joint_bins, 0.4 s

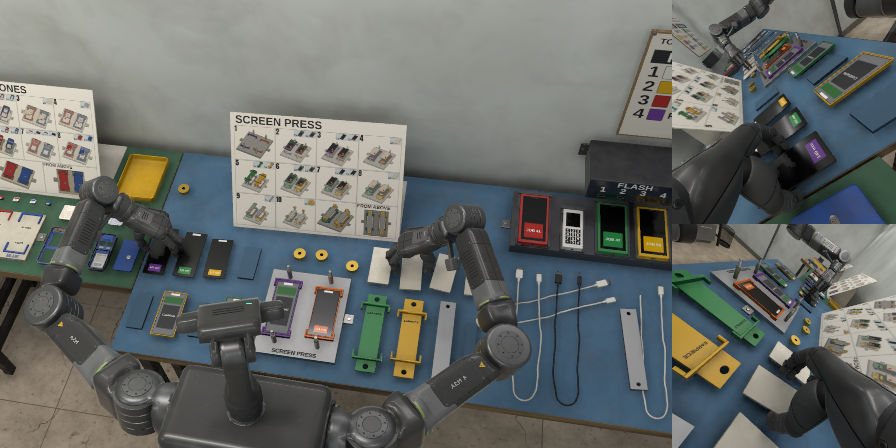R joints 86 46 -69 73 114 -85 -68, 549 -233 28, -1 3 -100, -6 100 3, 56, tips 15 12 124, 24 82 126, 6 82 125, -10 40 66, -21 39 60. L joints 81 59 -63 65 115 -93 -83, 517 389 15, 0 -2 -100, -1 100 -2, 61, tips 16 -9 124, 24 -84 126, 7 -85 126, -10 -40 66, -21 -39 59. Torso joints 199. Base. Camera -438 -334 1635, 55 15 -82, 19 -98 -6

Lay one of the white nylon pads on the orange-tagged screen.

125 128 128 127 127 130 126 149 128 128 128 128 128 128 128 128 128 128 128 128 128 128 128 128 128 128 128 128 128 128 158 127 127 128 128 128 128 127 128 128 128 128 128 128 128 128 128 128 128 128
